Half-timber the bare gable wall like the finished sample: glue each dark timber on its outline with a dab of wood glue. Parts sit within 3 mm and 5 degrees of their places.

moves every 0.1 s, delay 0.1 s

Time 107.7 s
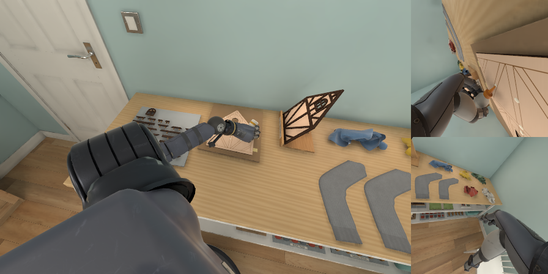C550 R625555169500600500582500557096t515488623i521606624m504606625r487607622l472604602e547530106 L552644383548545575423481561029t514478625i521436626m504434626r488436621l472439609e447614318 E555550

L503493500499499498500t500490498r500501500
L505488498498498497500
L504489491496497495500
L503494484494496493500
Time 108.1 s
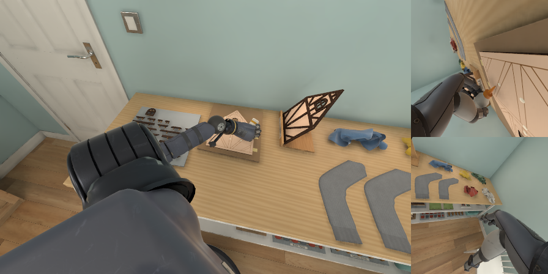C550 R625556169500600500582500557096t515488623i521606624m504606625r487607622l472604602e547530106 L554641381548545575421486559029t514478625i521436626m504433626r487436622l472439609e447615317 E555550

L502501480493495492500e500512477
L502506481493496492500e500511476
L499510485496498495500
L497509490499499498500
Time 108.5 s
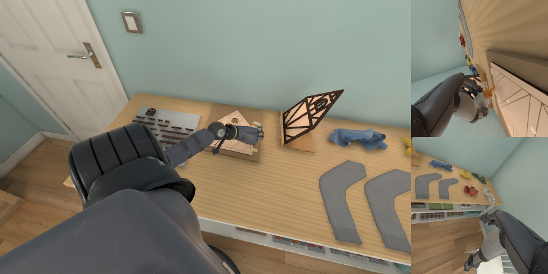C550 R625556169500600500582500557096t515488623i521606624m504606625r487607622l472604602e547530106 L554642374549547573417499556029t514478625i521436626m504433626r487436622l472439609e447619309 E555550

L498506495
L499502499
hold
L500499501
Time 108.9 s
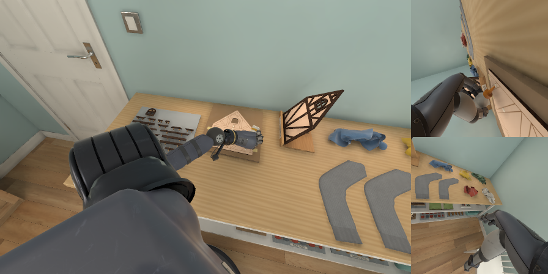C550 R625556169500600500582500557096t515488623i521606624m504606625r487607622l472604602e547530106 L554644372549547574417500555029t514478625i521436626m504433626r487436622l472439609e446620307 E555550

L503493506499499499500
L507488513498498497500t501490498m500501500
L510489518497497494500
L511494520496496491500
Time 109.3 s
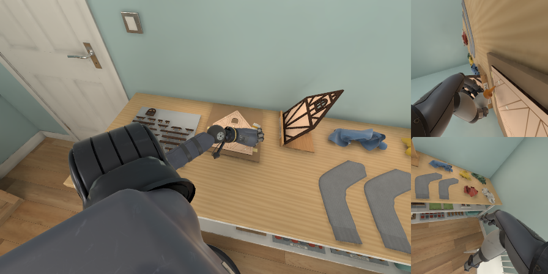C550 R625556169500600500582500557096t515488623i521606624m504606625r487607622l472604602e547530106 L556641376549547574416504554029t515478625i521436626m504433626r487436622l472439609e449619310 E555550

L511502520496495490500
L510507518496495491500
L506506511497497494500
hold
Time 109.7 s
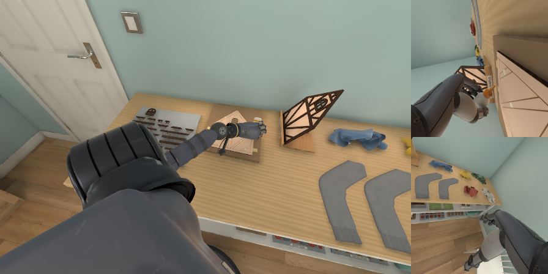C550 R625556169500600500582500557096t515488623i521606624m504606625r487607622l472604602e547530106 L560642384550545574414519547029t515478625i521436626m504433626r487436622l472439609e454620312 E555550

hold
hold
hold
L501504497
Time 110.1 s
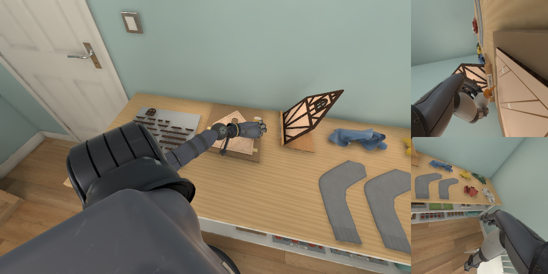C550 R625556169500600500582500557096t515488623i521606624m504606625r487607622l472604602e547530106 L560642384550545574414519547029t515478625i521436626m504433626r487436622l472439609e454620312 E555550

L501508494
hold
hold
L500500500
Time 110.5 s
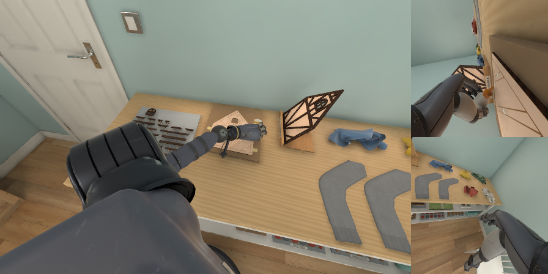C550 R625556169500600500582500557096t515488623i521606624m504606625r487607622l472604602e547530106 L561645383550545574414519547029t515478625i521436626m504433626r487436622l472439609e454620311 E555550

L500499502
L500493511501501502500
L500488522502502504500
L499489534503503506500
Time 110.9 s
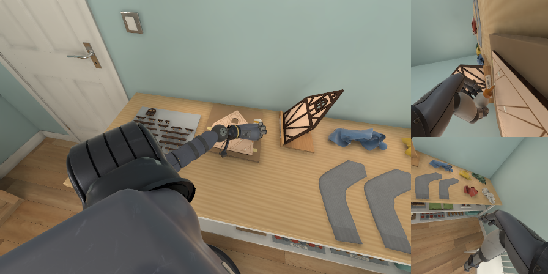C550 R625556169500600500582500557096t515488623i521606624m504606625r487607622l472604602e547530106 L561643386550545574414517548029t515478625i521436626m504433626r487436622l472439609e455619315 E555550

L497494542504504508500
L496501546505505510500
L496507542504505509500
L496509522503503506500
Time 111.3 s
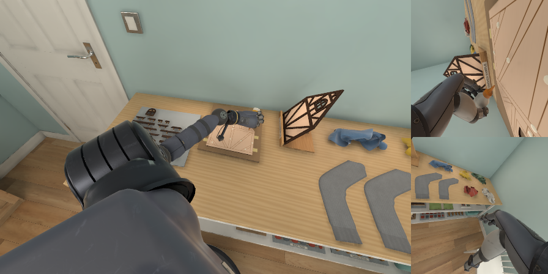C550 R625556169500600500582500557096t515488623i521606624m504606625r487607622l472604602e547530106 L559642406549547573416502555029t515478625i521436626m504433626r487436622l472439609e462611328 E555550

L496508502
L497505495
hold
hold
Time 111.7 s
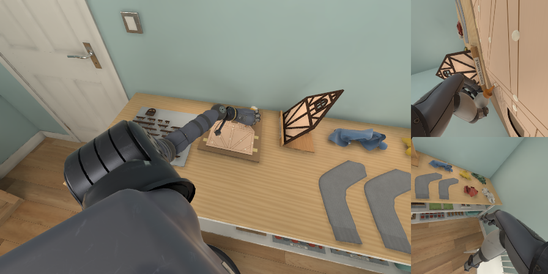C550 R625556169500600500582500557096t515488623i521606624m504606625r487607622l472604602e547530106 L558644406549547574417499556029t515478625i521436626m504433626r487436622l472439609e463611329 E555550

L501499501
L501494505501500501500
L501488509502501503500
L500489511504503505500
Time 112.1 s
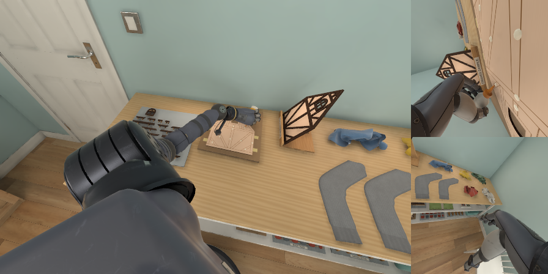C550 R625556169500600500582500557096t515488623i521606624m504606625r487607622l472604602e547530106 L559643408548547574417498556029t515478625i521436626m504433626r487436622l472439609e463610330 E555550

L498494511506505507500
L497502511507505508500
L497507510507504508500
L495509503504503505500
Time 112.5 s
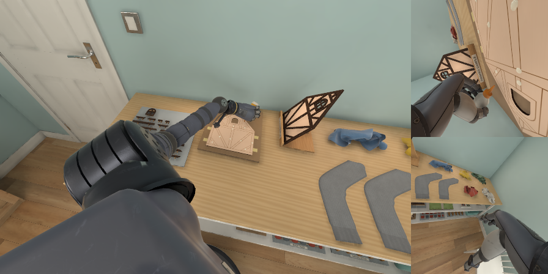C550 R625556169500600500582500557096t515488623i521606624m504606625r487607622l472604602e547530106 L558642413548545575422482560029t515478625i521436626m504433626r487436622l472439609e465606335 E555550

L494508497
L496505496
L499501498
hold
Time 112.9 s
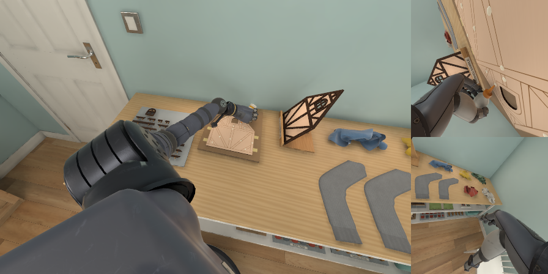C550 R625556169500600500582500557096t515488623i521606624m504606625r487607622l472604602e547530106 L556644412549545575423480561029t515478625i521436626m504433626r487436622l472439609e464607334 E555550

L501499501
L504494504
L509489509
L516493515
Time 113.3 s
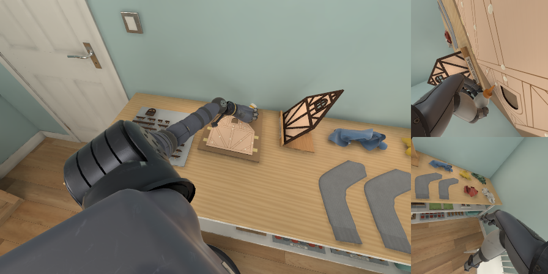C550 R625556169500600500582500557096t515488623i521606624m504606625r487607622l472604602e547530106 L557643413549545575423481561029t515478625i521436626m504433626r487436622l472439609e466606335 E555550

L519502516
L511507508
L500508499
L495504497
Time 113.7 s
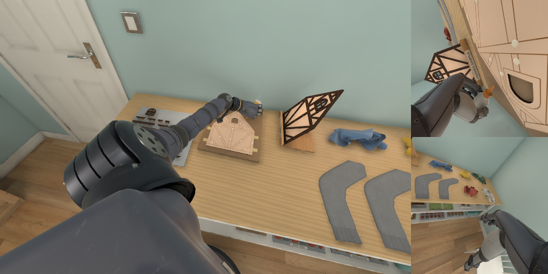C550 R625556169500600500582500557096t515488623i521606624m504606625r487607622l472604602e546530105 L563644418548545575423480561029t515478625i521436626m504433626r487436622l472439609e473604337 E555550

L497500498
hold
L501499501
L500494506
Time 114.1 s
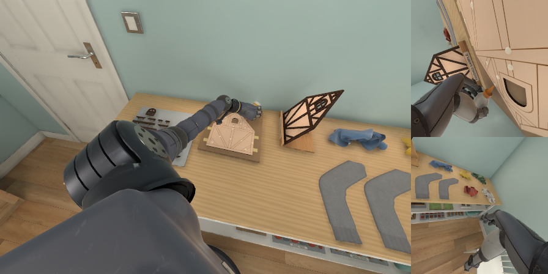C550 R625556169500600500582500557096t515488623i521606624m504606625r487607622l472604602e547530106 L562644417548545575423481561029t515478625i521436626m504433626r487436622l472439609e473605337 E555550

L497488511
L490489516
L483494518
L479502519
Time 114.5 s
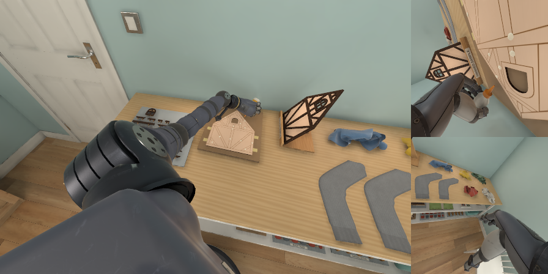C550 R625556169500600500582500557096t515488623i521606624m504606625r487607622l472604602e547530106 L559641423548545575423480561029t515478625i521436626m504433626r487436622l472439609e474601340 E555550

L480507517
L485509508
L491508499
L496505497
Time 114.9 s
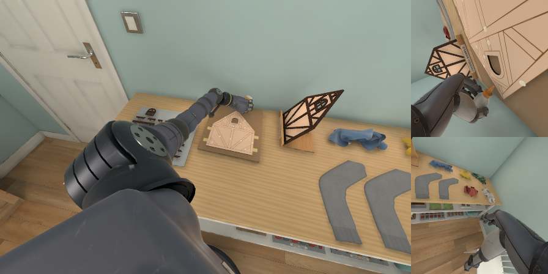C550 R625556169500600500582500557096t515488623i521606624m504606625r487607622l472604602e547530106 L552644427549545575423481561029t515478625i521436626m504433626r487436622l472439609e473600340 E555550

hold
L500500499
L501499500
L503493504
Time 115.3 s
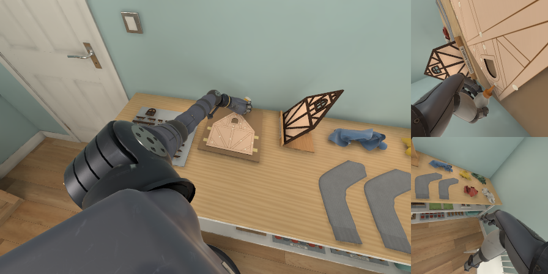C550 R625556169500600500582500557096t515488623i521606624m504606625r487607622l472604602e547530106 L551644427549545575423481561029t515478625i521436626m504433626r487436622l472439609e473601340 E555550

L505489508
L505493512
L505501513
L504503509
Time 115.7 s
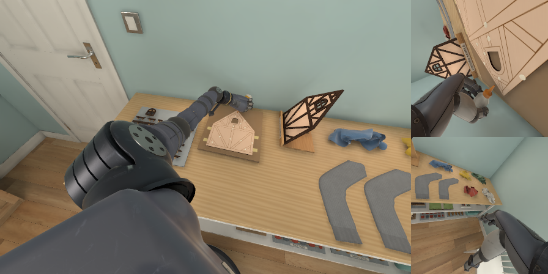C550 R625556169500600500582500557096t515488623i521606624m504606625r487607622l472604602e547530106 L553642431549545575423481561029t515478625i521436626m504433626r487436622l472439609e479596344 E555550

hold
hold
hold
hold
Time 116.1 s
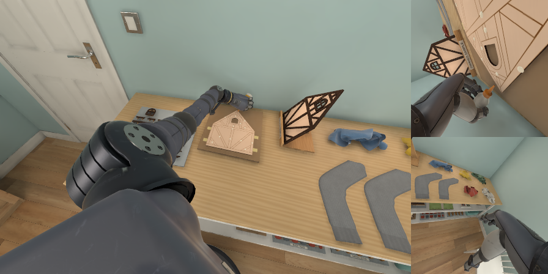C550 R625556169500600500582500557096t515488623i521606624m504606625r487607622l472604602e547530106 L554642433549545575423481561029t515478625i521436626m504433626r487436622l472439609e481595344 E555550

L498499500
L496500500500499500500
L494503498
L493506495
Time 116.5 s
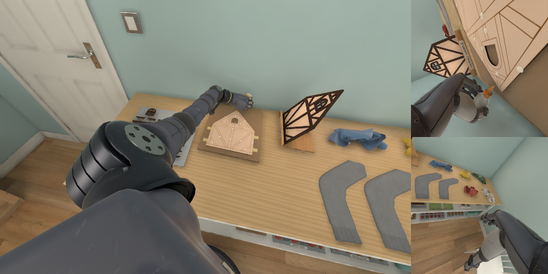C550 R625556169500600500582500557096t515488623i521606624m504606625r487607622l472604602e547530106 L553643432548545575423480561029t515478625i521436626m504433626r487436622l472439609e479596343 E555550

L496504496
hold
hold
L501499500
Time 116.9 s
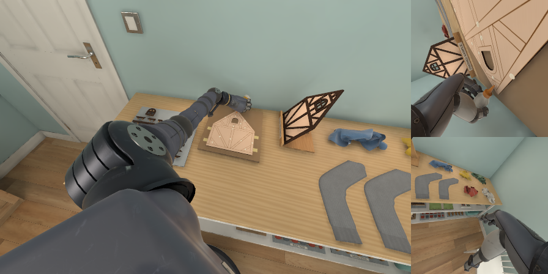C550 R625556169500600500582500557096t515488623i521606624m504606625r487607622l472604602e547530106 L552644431548545576423481560029t515478625i521436626m504433626r487436622l472439609e477598343 E555550

L502494502
L503488504
L502481503
L500477500
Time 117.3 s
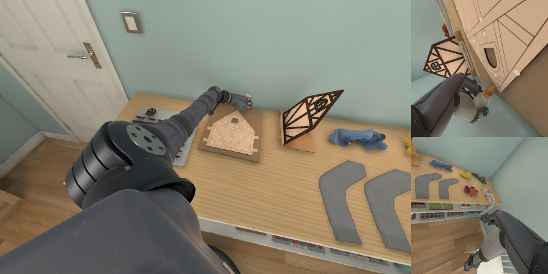C550 R625556169500600500582500557096t515488623i521606624m504606625r487607622l472604602e547530106 L553639432548545576423481560029t515478625i521436626m504433626r487436622l472439609e477596344 E555550

L499475499
L500476500
L500485500
hold
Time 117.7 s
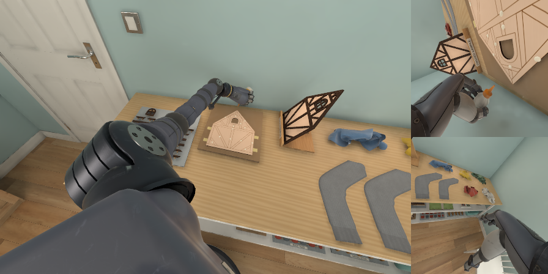C550 R625556169500600500582500557096t515488623i521606624m504606625r487607622l472604602e547530106 L553631433548545576423481560029t515478625i521436626m504433626r487436622l472439609e473595345 E555550

L500500500
hold
hold
hold
L500491500
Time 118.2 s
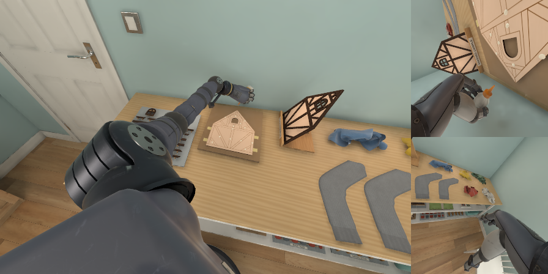C550 R625556169500600500582500557096t515488623i521606624m504606625r487607622l472604602e547530106 L553630432548545575423481560029t515478625i521436626m504433626r487436622l472439609e473595345 E555550

L500486500
L502493500501502503500
L503508499501503506500t502490498m500502499r500501500
L504520500501502506500
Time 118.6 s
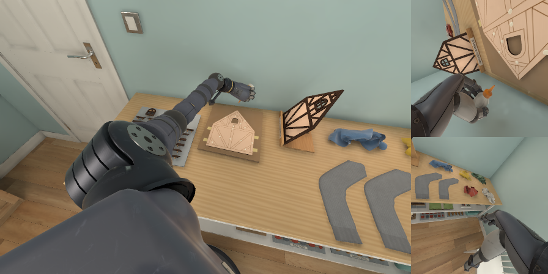C550 R625556169500600500582500557096t515488623i521606624m504606625r487607622l472604602e547530106 L553628432548546575425477562029t515478625i521436626m504433626r487436622l472439609e474594346 E555550

L503529500500501504500
L501526500500501502500
L500519499
L499510500
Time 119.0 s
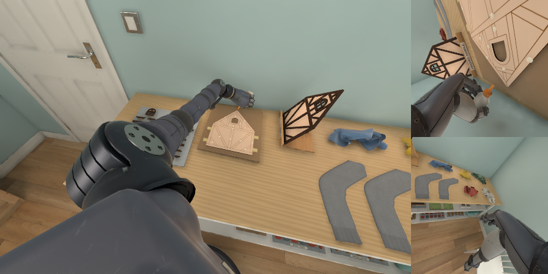C550 R625556169500600500582500557096t515488623i521606624m504606625r487607622l472604602e547530106 L554639432547548574427474563028t516478625i521435626m504433626r487436622l472439609e479594345 E555550

L500503500t499491498
hold
hold
L501505501
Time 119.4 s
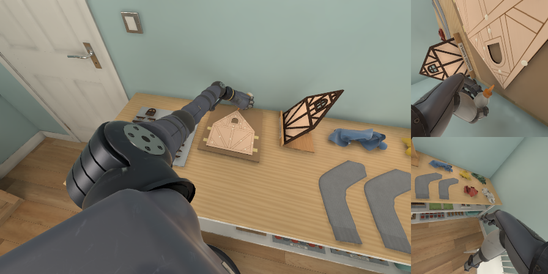C550 R625556169500600500582500557096t515488623i521606624m504606625r487607622l472604602e547530106 L554640432547548574427474563029t516478624i521435626m504433626r487436622l472439609e479594345 E555550

L501511501
L498512498
L495508496
L495504496
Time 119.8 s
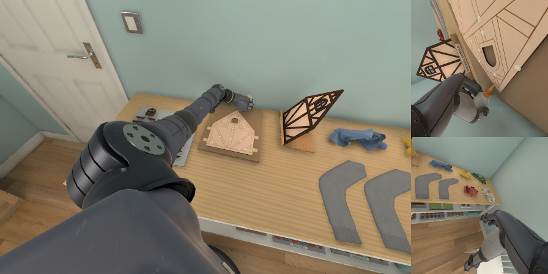C550 R625556169500600500582500557096t515488623i521606624m504606625r487607622l472604602e547530106 L553645432547548574427474563029t516478624i521435626m504433626r487436622l472439609e480595344 E555550

hold
hold
L501499500
L504494502
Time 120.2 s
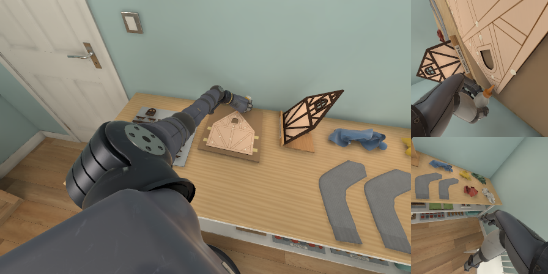C550 R625556169500600500582500557096t515488623i521606624m504606625r487607622l472604602e547530106 L553645431547548574427474563029t516478624i521435626m504433626r487436622l472439609e480595344 E555550

L507490502
L507494494
L506501486
L500506486
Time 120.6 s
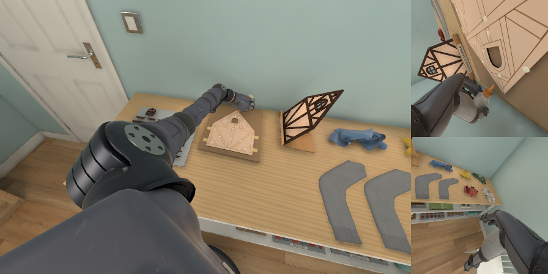C550 R625556169500600500582500557096t515488623i521606624m504606625r487607622l472604602e547530106 L556643429547548574427473563029t516478624i521435626m504433626r487436622l472439609e478597343 E555550

L496507491
L495504496
hold
L500500500
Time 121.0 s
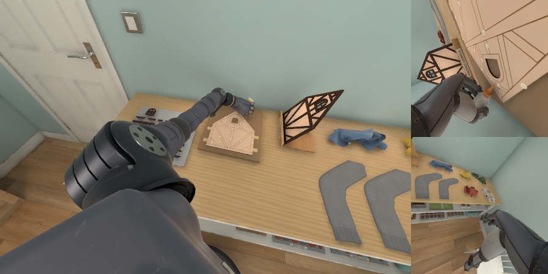C550 R625556169500600500582500557096t515488623i521606624m504606625r487607622l472604602e547530106 L554645427547548574427474563029t516478624i521435626m504433626r487436622l472439609e476599341 E555550

L501499500
L501494498
L500489495
L495491486
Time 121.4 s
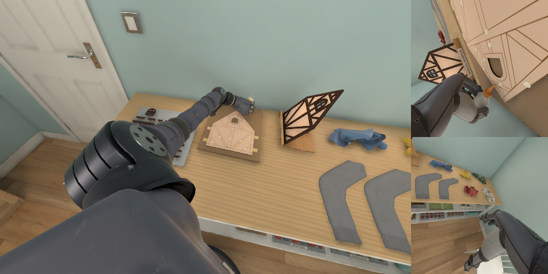C550 R625556169500600500582500557096t515488623i521606624m504606625r487607622l472604602e547530106 L554643426547548574427474563029t516478624i521435626m504433626r487436622l472439609e474600341 E555550

L490494476e465509492
L486501470
L487506471
L489509480
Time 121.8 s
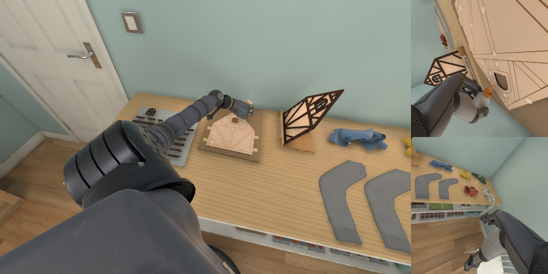C550 R625555169500600500582500557096t515488623i521606624m504606625r487607622l472604602e547530106 L550642414547548574427473563029t515478624i521435626m504433626r487436622l472439609e459603337 E555550

L492508490
L496505497
hold
L500500500
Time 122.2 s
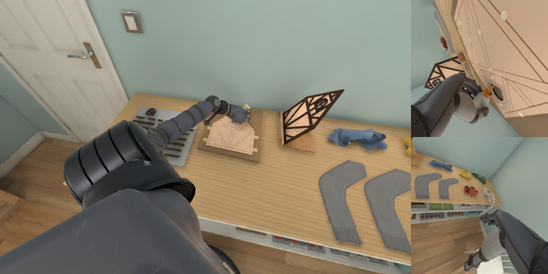C550 R625555169500600500582500557096t515488623i521606624m504606625r487607622l472604602e547530106 L547645412547548574427474563029t515478624i521435626m504433626r487436622l472439609e456605335 E555550

L500499500
L501494504
L500490509t499491498m500501499r500501500
L489494515
L479501518
